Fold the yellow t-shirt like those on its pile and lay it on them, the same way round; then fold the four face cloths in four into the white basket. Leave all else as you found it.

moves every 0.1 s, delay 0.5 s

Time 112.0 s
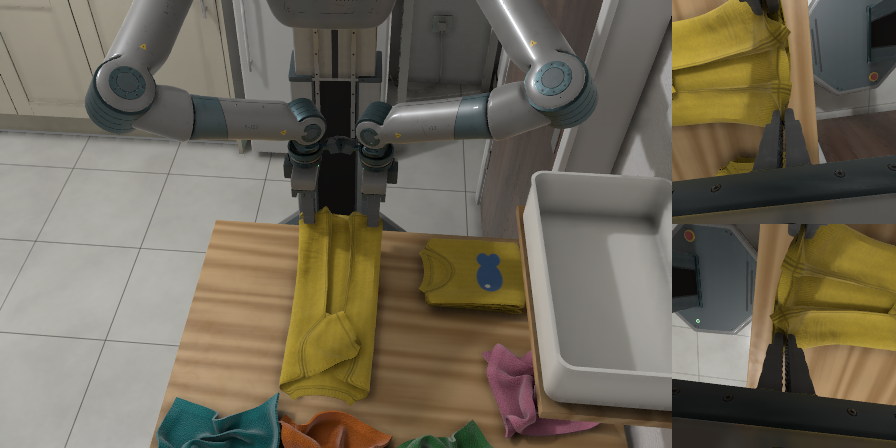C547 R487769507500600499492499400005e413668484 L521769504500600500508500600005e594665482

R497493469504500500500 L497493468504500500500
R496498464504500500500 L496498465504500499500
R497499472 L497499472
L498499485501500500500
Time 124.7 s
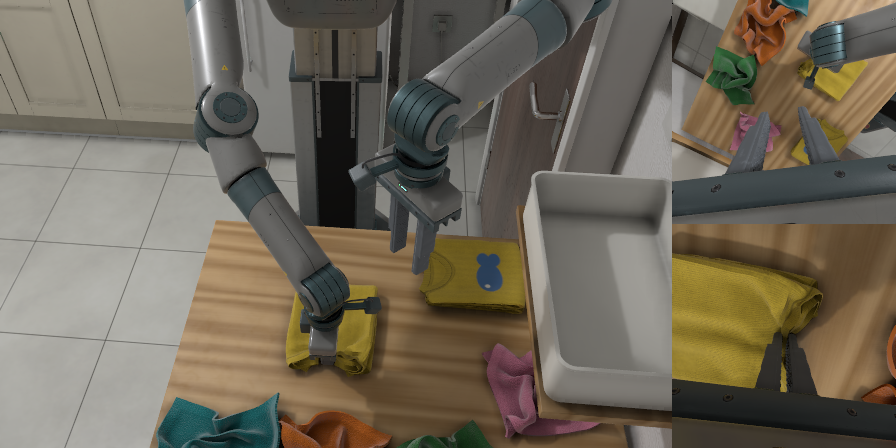C547 R497792434501599513492513401007e454686488 L530695416500600500442500582040e585617480

R501459521496500500500e467464489
R501457525496500500500
R501467521
hold
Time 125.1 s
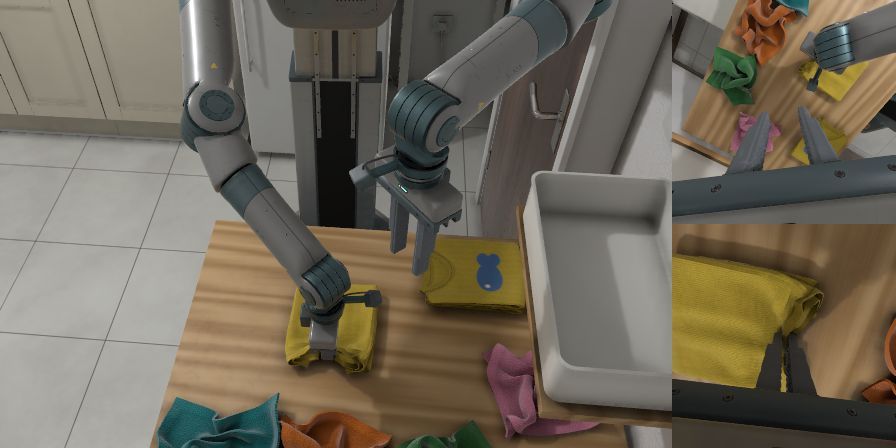C547 R498789435500599511492511401007e448682485 L530695416500600500442500581040e585617480

hold
hold
hold
hold
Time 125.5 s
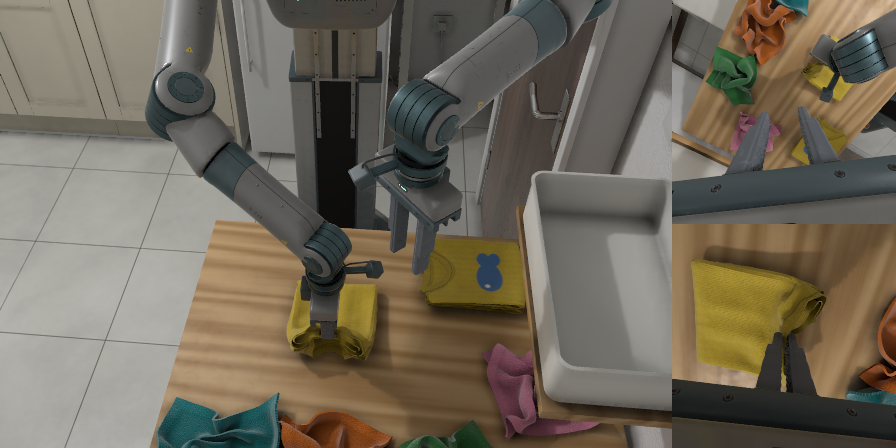C547 R498777440500600506492506401007e436670481 L530695416500600500442500582040e585617480

hold
hold
hold
hold
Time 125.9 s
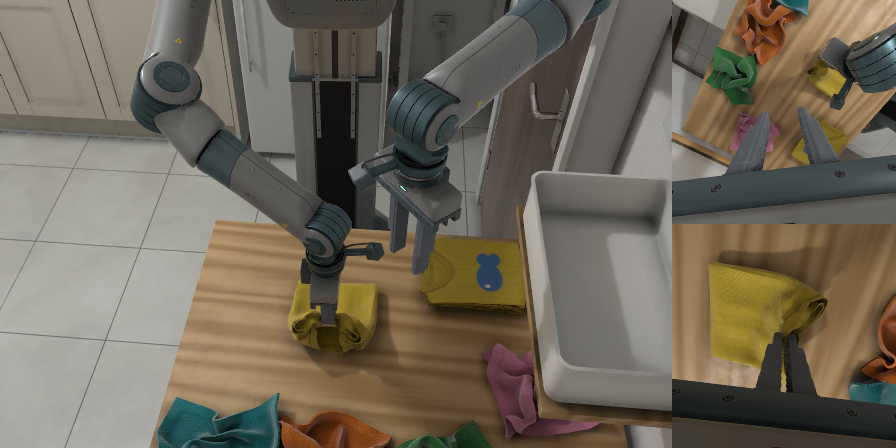C547 R498772443500600505492505400007e433666480 L530695416500600500442500581040e585618480

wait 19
R501483515498500500500
R502467529497500500500
R503456539495500500500
R503454542496500500500e481462497
R503457541
